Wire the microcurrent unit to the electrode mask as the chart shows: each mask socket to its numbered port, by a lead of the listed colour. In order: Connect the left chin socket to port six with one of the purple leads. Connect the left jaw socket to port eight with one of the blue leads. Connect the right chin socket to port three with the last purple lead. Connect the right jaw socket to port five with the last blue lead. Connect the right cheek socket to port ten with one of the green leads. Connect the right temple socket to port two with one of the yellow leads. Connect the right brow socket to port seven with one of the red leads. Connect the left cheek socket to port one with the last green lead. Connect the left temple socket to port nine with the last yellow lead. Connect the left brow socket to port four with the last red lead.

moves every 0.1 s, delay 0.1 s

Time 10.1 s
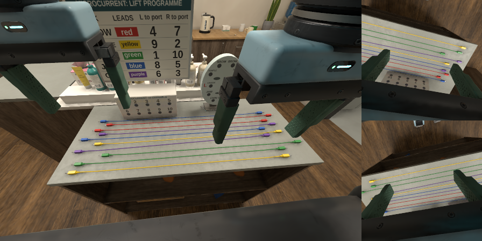C547 R528542281500600500401500490110e603502287 L461538293501600501401501490110e390501266

hold
B500497500
B501491498
B503483497
B504476496
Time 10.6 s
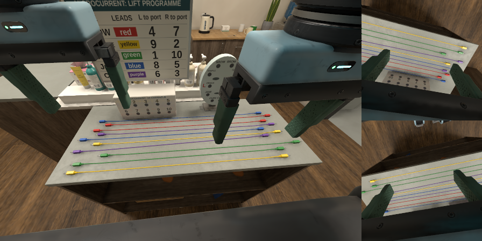C547 R528542281500600500401500490110e604502287 L461538293501600501401501490110e390501266

B504472495
B504472495
B503478496
B502485497
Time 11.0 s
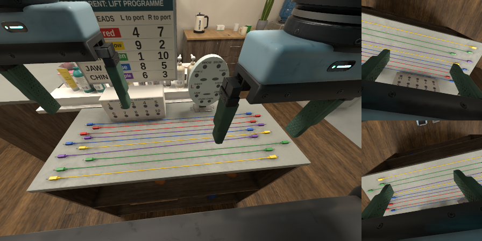C547 R527543281500600499401499490110e602502287 L461538293500600501401500490110e389501266

hold
hold
hold
R505505507502504499495 L493506504501496502495 B500499500
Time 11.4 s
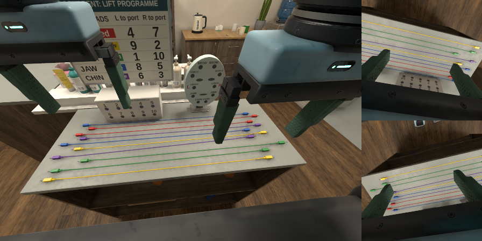C547 R528542281500600499401500490110e604502287 L461538293501600501401501490110e390501266

R514512516504509497485 L487512509503491504485
R522518525505513496500 L481519515504487505500
R524522530506515495490 L474523518505485506490
R524523532506516495500e515513497 L469526519505484506500
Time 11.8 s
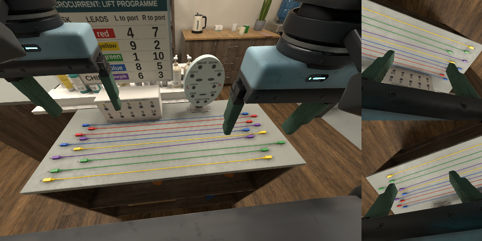C547 R535550291506600506400505508085e608506286 L452546299493600505404495472085e385504265

R525523532507516495490e514511496 L469526519505484506490
R527523532507516495500 L470526519506484507500
R527524532507516494491 L471526519506484507490
R526524532507516494500 L470526519505484507500
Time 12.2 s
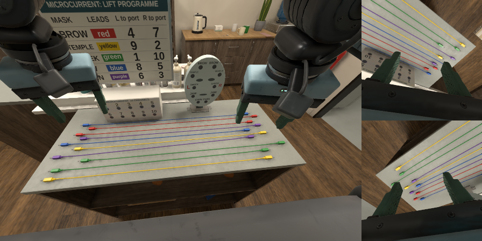C547 R547560305516598513406511532066e614512286 L439557307481598510415489449065e381508264

R526523531507516495490 L469526519505484507490e494509500
R526523532507516495500 L470526519506484507500e495508500
R527523532507516495490e504510502 L471525518506484506490e497510502
R527523531507516494500 L470525518505484506500e496511503
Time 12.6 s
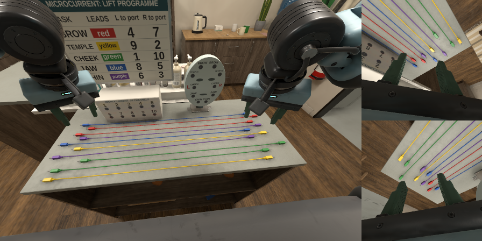C547 R558571319528595517418514555045e617518286 L425568315469594511431486429044e379512264

R526523532507516494490 L469526519505484507490e498510505
R525523532507516495500 L470527518505485507500
R526523532507516495492 L471525518506484507492
R526525530507516495500 L471527517506484506500
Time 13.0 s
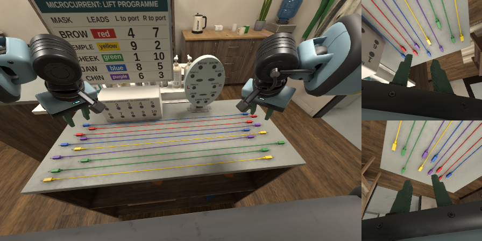C547 R570581333540590517435514575027e617523289 L412580323457590509452486413026e378518267

R525524530507516495495 L472527517506485506496
R524525529507516495500 L473528516505484507500
R524528529507516494500 L474530516505484507500e507511513
R523530527507516494500e489514513 L476531515506484507500
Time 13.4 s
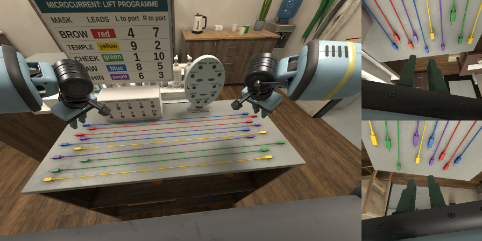C547 R581592345551585515457510589022e614529293 L400593330447585504476490404022e380524272

R522531525507516495500e486512514 L476531513506484507500
R520528524507516495500e485513514 L478529512506485506500
R518529521506515495500 L481529510505485506500
R513522517506513496500 L486521508505487506500
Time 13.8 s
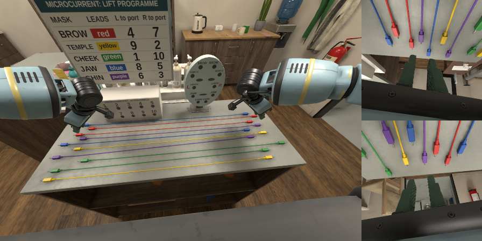C547 R590605355561579509480504598022e608535299 L390606335439579497500497400022e384531278

R509514511505510497500 L491514505504490504500
R505507505503506498500 L495506502502494502500
hold
L500500500
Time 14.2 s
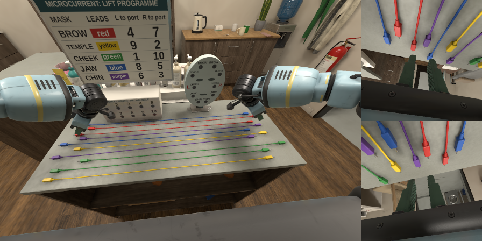C547 R593609358564576506490500600022e605538301 L387609337436577493511500401022e386534280

hold
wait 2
R505508499 L497509498e496508498
R511518498500499500500 L493518496e493517497
R513524497 L492523495e494519498
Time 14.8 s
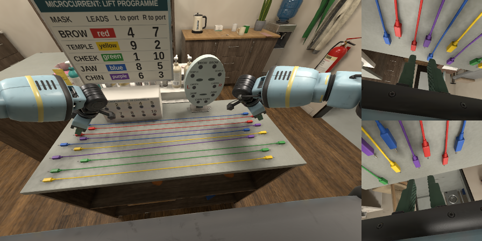C547 R594612358564577507490500599022e606540301 L387612336436577494510500401022e385538280

R510523498 L494521497
R506520499 L497518498
R502515500 L499514499
R500508500 L499508500
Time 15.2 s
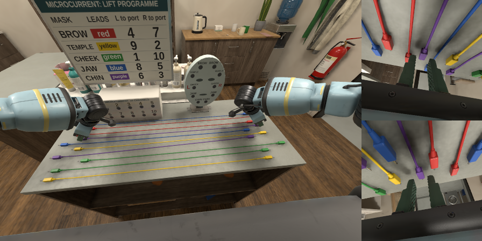C547 R598621357564576507489500599022e606544301 L384621335436577493510500401022e384543280

hold
hold
R500500500500500500478 L501500500500500500478
R500500500
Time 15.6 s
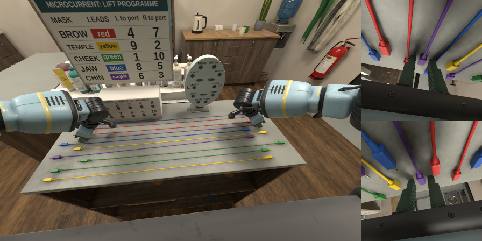C547 R598623357564577507489500599022e606544301 L384622335436577493510500401022e384543280

hold
hold
hold
hold
R498494500500499500500 L500497500
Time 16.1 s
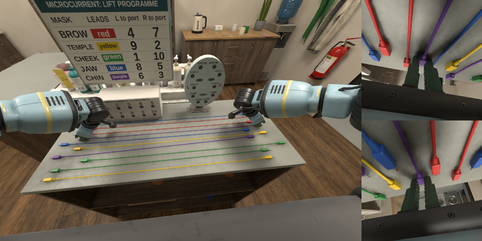C547 R598623357564576507489500599011e606544301 L384622335436577493510500401011e384543280

R495486501500497500500 L500494501500502500500
R491477502500492500500 L501491502500508500500
R489472502500486500500 L502489502500514500500
R486469503500483500500 L502485502500517500500e486495487
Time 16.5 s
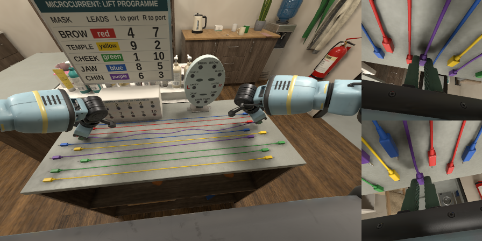C547 R595614358563577515477500597011e609539299 L385619336436577501499500400011e382541278

R482470503500482500500 L502483503500518500500
R478473503500482500500 L502482504500518500500
R474476502500482500500 L504481504500519500500
R471479502500482500500 L505481503500519500500
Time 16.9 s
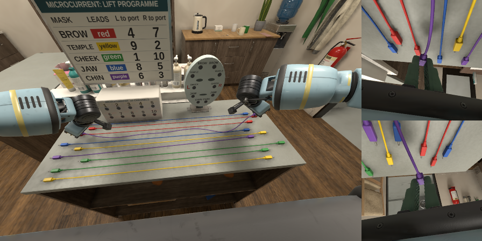C547 R585602359556577531451500587011e611533296 L386611337438576518471500404011e376537271

R469481502500482500500 L506482503500518500500
R467483501500482500500e494487501 L509483503500518500500
R466485501500482500500 L511484502500518500500e492489487
R465487501500482500500 L514487501500518500500
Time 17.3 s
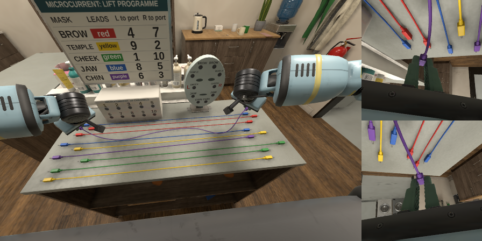C547 R571594360546577545429500571011e609527297 L390603338445576535446500416011e371533265

R464489501500482500500 L518489501500518500500
R463493501499481500500 L520495500500518499500
R463493501500481500500 L521495501500519499500
R463496500500482500500 L521498501500519500500
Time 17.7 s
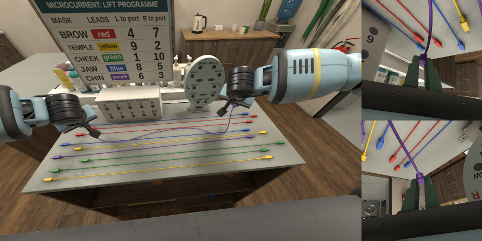C547 R555591360531577556412500548011e605525298 L398600339457576548425500434011e369532261

R463498500500482500500 L521500502500518500500
R462500500500482501500 L520501505500518500500e498499497
R462500500500482501500 L518501508500518499500e500496498
R463500502500482500500 L515501510500518499500e498500497
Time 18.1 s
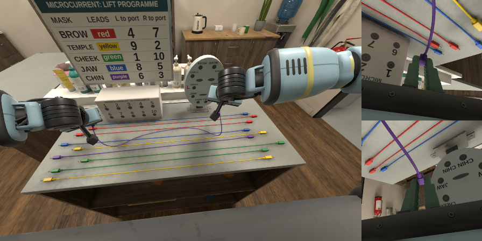C547 R538590360515577562403500523011e600525301 L407600341472576558410500457011e368532260

R465499505500481500500e488498505 L512501511500519500500e496502495
R470504508500481500500 L509504509500518500500e494508493
R475498513501483501500 L508498510501517499500e493508491
R484506511500488500500 L506504506500513500500e495509495
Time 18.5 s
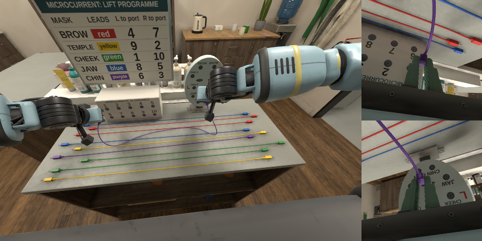C547 R525590364498577564400500496011e596525303 L411601346489576564402500483011e366535258

R490503509500493500500 L504502504500507500500
R495499505 L502498503
hold
hold
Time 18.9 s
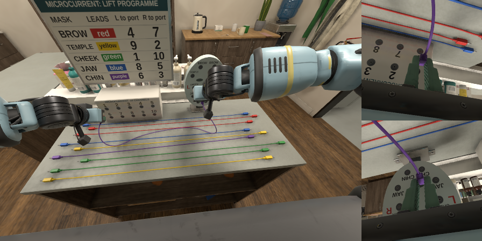C547 R522591366494577564401500490011e595526304 L412600346493576564401500489011e366535257

R500512502 L500511502
R500525504 L500522504
R500532506 L500529506
R500530508 L499528509
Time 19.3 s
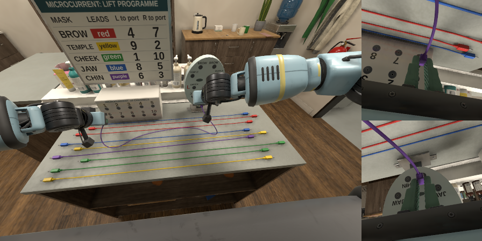C547 R522599367494577564401500490011e593531305 L412608348493576564401500489011e367538259

R500522511 L499519511
R499511514 L499508513e507500510
R499503514 L499502514
R499501513 L499500513
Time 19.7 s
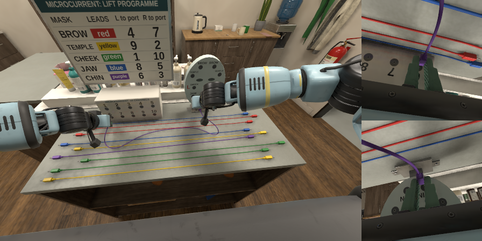C547 R522606373494577564401500490011e590535307 L412614354493576564401500489011e370540264

R499501512 L499501511
R499499511 L499500511
R499499511 L498500510
R499500514 L499500511
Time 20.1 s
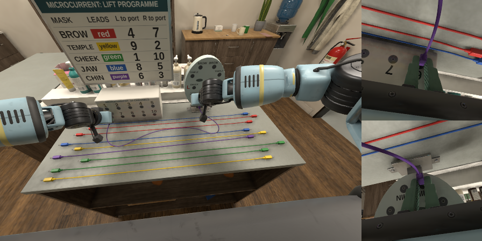C547 R521606377494577563401500490011e588536309 L411614358493577564401500489011e372541267

R499500515 L499500513
R499500515 L499500514
R499501514 L499500513
R499500511502500501500
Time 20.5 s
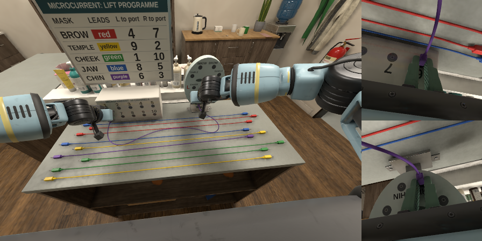C547 R521606380494578562401501490011e586536310 L411614361493577563401500489011e373541270

hold
hold
R500501504 L500500503
R500501499 L501500498
R500500497 L501500497
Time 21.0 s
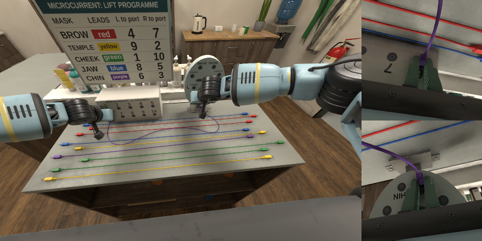C547 R521606379494577563401500490011e588536309 L411614360493577564401500489011e372541268

hold
R500500498
hold
R500500498500500500510 L501499498500501500510
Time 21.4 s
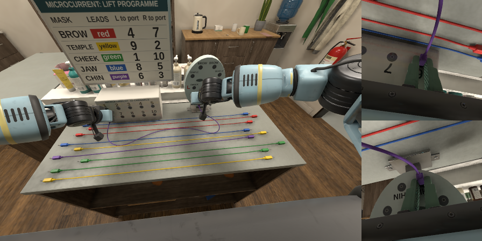C547 R521606379493577564401500490011e588536308 L411614360492576564401500489011e372541267

R500500499 L501500498
Re499496500 L500500499
L499500500e501496501
R500499498 L500499499
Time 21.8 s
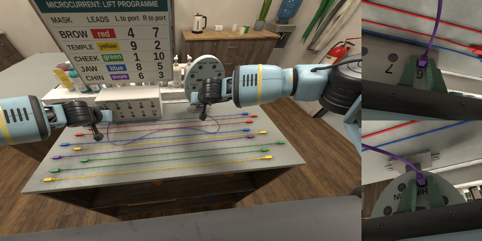C547 R521606378493577564401500490021e588535308 L411614359493576564401500490021e372540267

R501495494 L501496496
R502492489 L500496492499499500500
R502486484500503500500 L500491490500498500500
R505483480500506500500 L501488487500496500500
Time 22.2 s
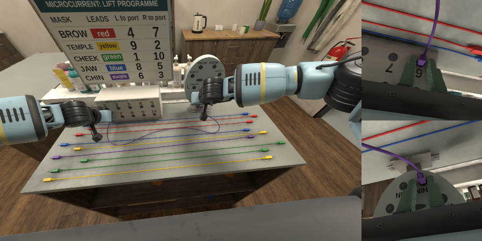C547 R522603375494577564400500490021e590532307 L411612357492576564401500489021e371539266

R513483478500512500500 L500487484500492500500
R521487479499517500500 L499487483500489500500
R529494484499519500500 L496488482500488500500
R536499491500519499500 L492490481500488500500
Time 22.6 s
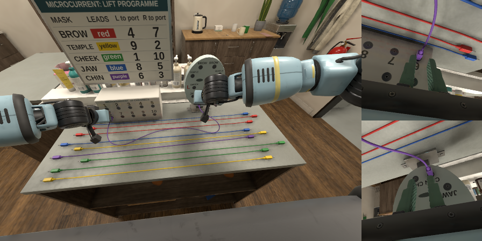C547 R528597366506577564400499510021e594529305 L411607350485576563403500476021e369538263

R538503497500519499500 L485494483500488500500e494497491
R538505500500519500500e510501496 L479498487500488500500e495497491
R538507502499519500500e508500496 L475502491499488500500
R538505504500519500500 L474503495500488500500
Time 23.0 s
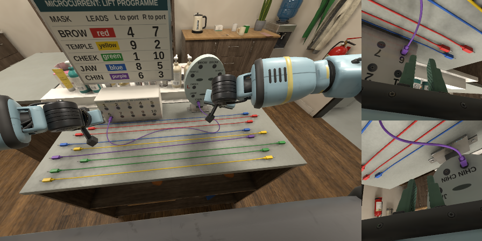C547 R545598365524577560407500538021e599529302 L404604343474576559409500459021e366536258

R537509503500518500500 L473507498499488500500
R537509505500518500500 L474505503499488500500
R536509507500519500500 L476505507500488500500
R535510508500519500500 L478506511500488500500
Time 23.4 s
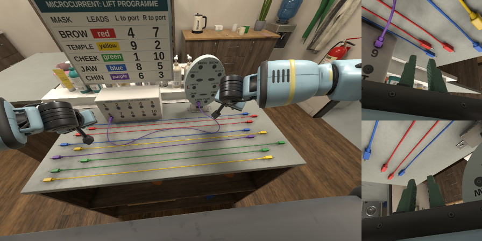C547 R561601367539577550421500562021e602532302 L392607343464577553418500443021e366539258

R533512509499519500500 L479507514500488500500
R532512511499518500500 L481506515500488500500
R530513513500518500500 L484506516500488501500e511501516
R529514514500519499500 L485505515500488501500e513501518
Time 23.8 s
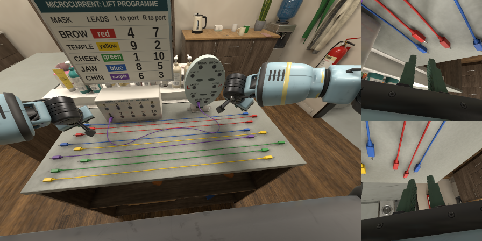C547 R576606371552577537442500581021e601537303 L383610349455577545430500429021e370540264

R525514513500519499500 L488504513500488500500e513501517
R521511511500518500500 L490504510500489500500
R515507508501515500500 L492503507500490500500
R510505504501512500500 L495502504500492500500
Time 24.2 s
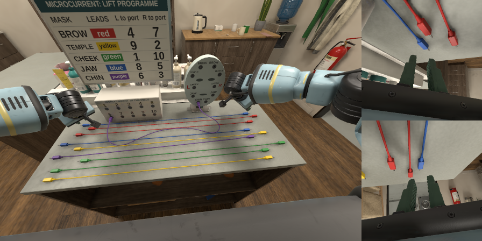C547 R587612377561577521467501594021e594542306 L378612354447577536443500418021e375541270

R505502502500506500500 L497500502
L499500500500499500500
R500500500500500500500
hold
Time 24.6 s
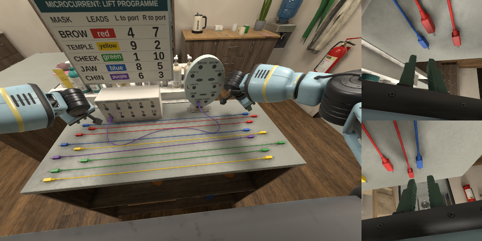C547 R588613377562577516475500597021e593544307 L377612355446577534448500415021e376541272

L500502501500500500513
L497512503
L495522505500499501500
L495525504
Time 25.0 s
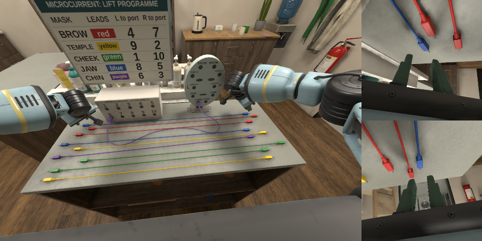C547 R588613377562577516475500597021e593544307 L376617356445577533448500414034e377544273

L499519502
L500510500
L500503500
hold
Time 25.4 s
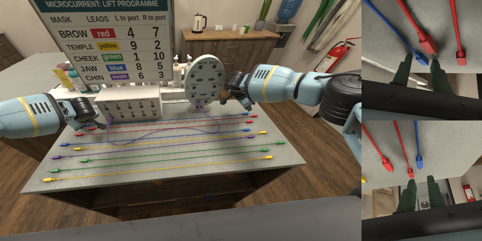C547 R588613377562577516475500597021e593544307 L375622357445576533449500414034e378547274

L500500500500500500466
hold
hold
L500500500
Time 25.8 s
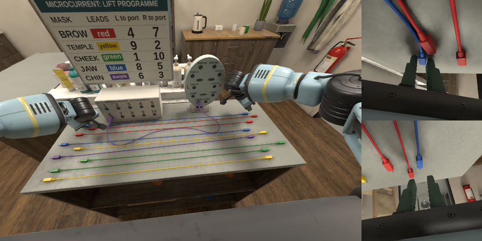C547 R588613377562577516475500597021e593544307 L376622357445576533449500414011e378547274

hold
hold
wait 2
L500500500500500500512
hold
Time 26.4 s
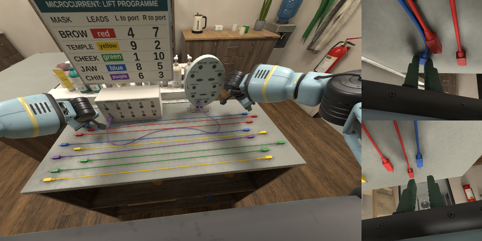C547 R588613377562577516475500597021e593544307 L376622357445576533449500414015e378547274

hold
hold
hold
L502500499
L504499498500500500477
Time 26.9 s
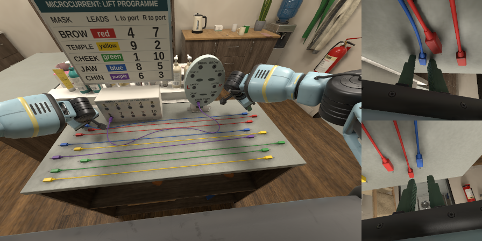C547 R588613377562577516475500597021e593544307 L376622357445576533449500414023e378547274

L503499498
hold
hold
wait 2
R499511501500497500504
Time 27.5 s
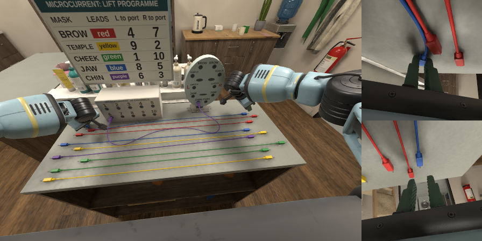C547 R588613377562577516475500597021e593544307 L377622356445576533449500414011e378547274

R497521502500495500500
R497523502500496500500
R499517502
R500510500
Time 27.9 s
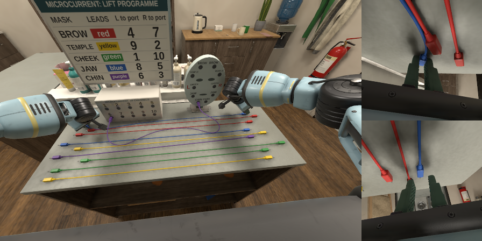C547 R587620378561577519470500595025e592548308 L377622356445576533449500414011e378547274

hold
hold
R500500500500500500475
hold
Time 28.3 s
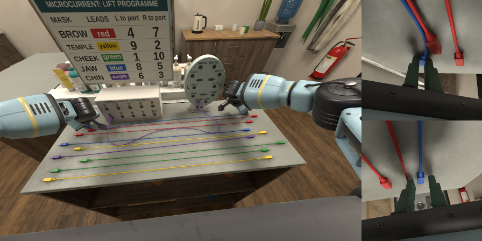C547 R587622378561577519470500595024e592548308 L377622356445576533449500414011e378547274

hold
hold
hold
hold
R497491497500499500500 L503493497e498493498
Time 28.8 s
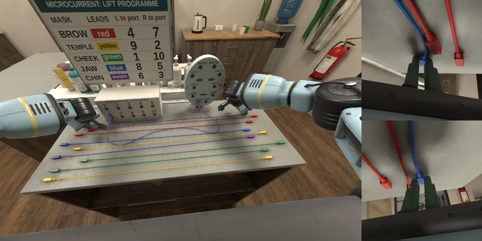C547 R588622378561577519470500595011e592548308 L377622356445576533449500414011e378547274

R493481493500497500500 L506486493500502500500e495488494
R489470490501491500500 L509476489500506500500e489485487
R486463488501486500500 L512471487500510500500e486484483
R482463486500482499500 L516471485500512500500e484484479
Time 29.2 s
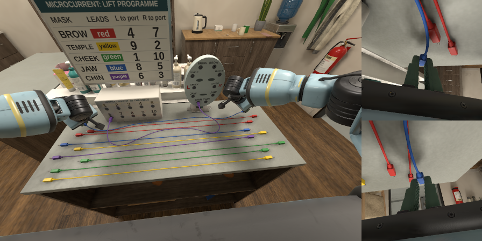C547 R583610374558576528458499591012e598540305 L381613352448576538441500419011e373541269

R477463487499481499500 L519472485500513500500
R472467488499481500500e509477491 L525478485500513500500
R469470488500481500500e506479492 L531485486500513500500
R467472488500481500500e504481493 L536490487500513500500
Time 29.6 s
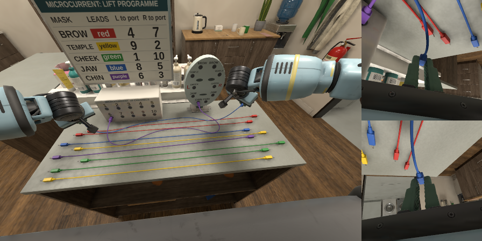C547 R571596369548576543433500574011e603530300 L391603345456576548426500432011e369536262

R465473488500481500500 L538493488500513500500
R462476489500481500500 L538497490499513500500
R460478490500480500500 L539497494500513500500e507494508
R457485491500480499500 L540499497500513499500
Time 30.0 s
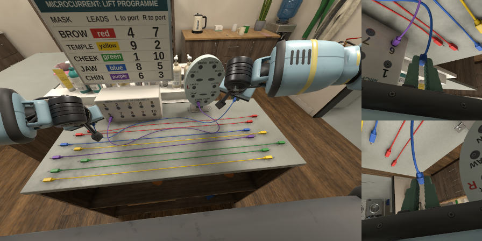C547 R555585364533576555414500552011e603523299 L408601341466576555415500448011e370535264

R455490492500481500500 L540499499500513499500
R453496493500481500500 L540501501499513500500
R452497495500480500500 L541500503500513500500e515496517
R453500497500480500500 L538500508500513500500e516496517
